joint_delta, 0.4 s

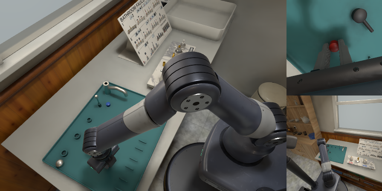R joints -36 55 74 1 50 41, 482 308 22, 0 1 -100, -10 -99 0, 20. Torso joints 497. Base. Camera 250 404 749, 31 -50 -81, -86 -51 -2

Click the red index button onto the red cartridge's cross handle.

R537435552500514459480 B500500500
